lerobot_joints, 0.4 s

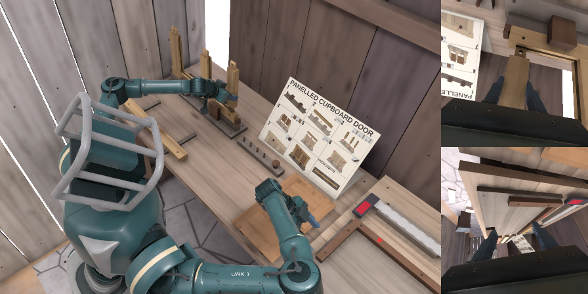R joints 117 48 -120 118 -116 102 -53, 472 -329 188, 35 -64 -68, 88 48 0, 73. L joints 90 53 -88 90 -130 55 -126, 666 307 199, 79 5 -62, -6 100 0, 44. Torso joints 345. Base. Camera -57 -563 1170, 40 52 -75, 80 -61 1
{"right_j1.pos": 117.1, "right_j2.pos": 47.6, "right_j3.pos": -120.4, "right_j4.pos": 117.6, "right_j5.pos": -115.8, "right_j6.pos": 101.7, "right_j7.pos": -53.4, "right_grip.pos": 66, "left_j1.pos": 89.9, "left_j2.pos": 52.8, "left_j3.pos": -88.5, "left_j4.pos": 90.5, "left_j5.pos": -129.5, "left_j6.pos": 54.9, "left_j7.pos": -126.4, "left_grip.pos": 40, "t1.pos": 344.7, "forward.pos": 0.0, "left.pos": 0.0, "turn_left.pos": 0.0}

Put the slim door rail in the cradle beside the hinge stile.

{"right_j1.pos": 117.1, "right_j2.pos": 47.6, "right_j3.pos": -120.4, "right_j4.pos": 117.6, "right_j5.pos": -115.8, "right_j6.pos": 101.7, "right_j7.pos": -53.4, "right_grip.pos": 66, "left_j1.pos": 89.1, "left_j2.pos": 52.8, "left_j3.pos": -88.7, "left_j4.pos": 90.5, "left_j5.pos": -130.5, "left_j6.pos": 54.2, "left_j7.pos": -125.7, "left_grip.pos": 30, "t1.pos": 344.7, "forward.pos": 0.0, "left.pos": 0.0, "turn_left.pos": 0.0}
